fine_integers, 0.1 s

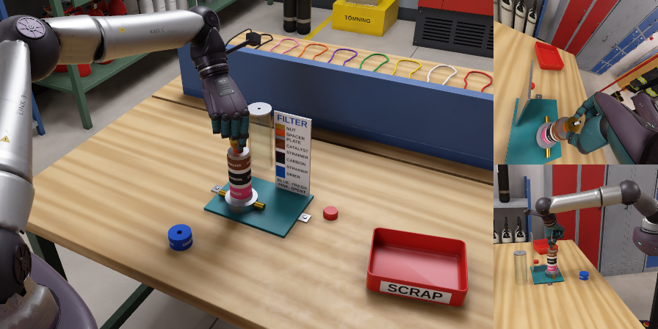R 600 111 177, 0 0 -100, -39 -92 0, 12, tips 15 28 124, 15 65 125, 6 45 63, -10 41 57, -22 41 51. Base. Camera -23 -532 762, 58 57 -59, 68 -73 -5
60031,11124,17692,-30774,6224,61,1190,1473,2797,12369,1490,6511,12481,644,4463,6335,-968,4142,5673,-2181,4147,5138,0,0,0

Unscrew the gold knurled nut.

60135,11075,17680,-31375,1470,66,0,1673,5197,11569,1890,4211,11581,643,4482,6314,-1068,4242,5573,-2130,4088,5144,4,-1,-1
